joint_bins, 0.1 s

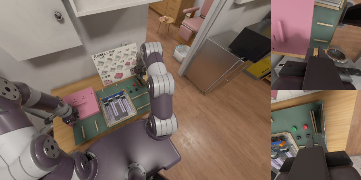R joints 18 45 22 71 1 43 -18, 513 -337 131, -1 1 -100, -1 -100 -1, 18. L joints 5 17 20 124 0 19 -95, 351 212 178, 0 0 -100, -100 1 0, 18. Torso joints 837. Base. Camera 6 -33 830, 48 -25 -84, -45 -89 0

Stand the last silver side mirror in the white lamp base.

130 133 125 122 128 132 126 49 128 128 128 128 128 128 128 50 128 128 128 128
